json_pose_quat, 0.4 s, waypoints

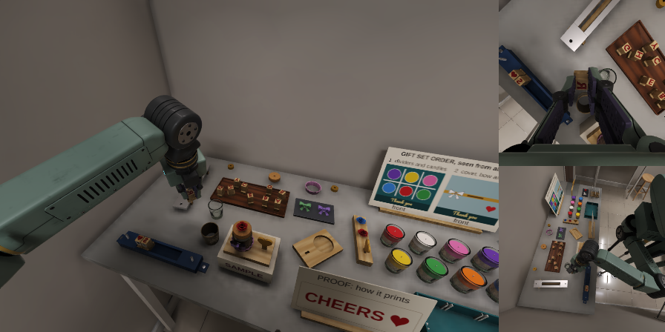R 549 303 148, 23 21 -95, 77 -63 4, 18. Base. Camera 237 28 539, 74 26 -62, 33 -94 0
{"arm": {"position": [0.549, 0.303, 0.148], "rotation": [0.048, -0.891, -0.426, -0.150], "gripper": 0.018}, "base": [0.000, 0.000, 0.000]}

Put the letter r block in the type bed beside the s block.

{"arm": {"position": [0.472, 0.348, 0.131], "rotation": [0.021, -0.768, -0.633, -0.096], "gripper": 0.016}}
